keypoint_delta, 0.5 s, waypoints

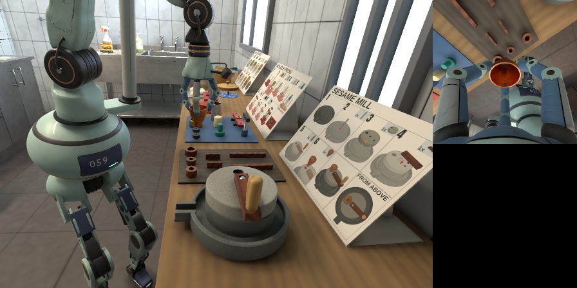R -43 223 696, 0 100 0, -89 1 -45, 49, tips 0 -32 146, 29 16 146, -28 17 146. Base. Camera 421, 2 44 90, 100 -5 0

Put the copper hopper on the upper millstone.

R593490327486500493513500506t500510497i488494496m511492496
